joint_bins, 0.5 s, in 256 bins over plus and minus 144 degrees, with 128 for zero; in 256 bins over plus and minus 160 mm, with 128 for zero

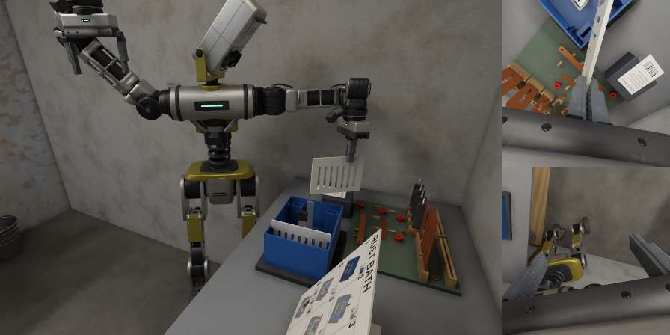R joints -9 138 49 92 -37 111 -141, 313 -255 564, 0 0 -100, 0 -100 0, 110. L joints 95 102 -80 122 -83 99 117, 288 432 285, 6 -2 -100, -99 -10 -6, 3. Torso joints 474. Base. Camera 1070 90 601, -92 4 -39, 5 100 -2

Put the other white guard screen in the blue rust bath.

128 128 128 128 128 128 128 255 126 115 129 127 130 129 113 1 128 128 128 128
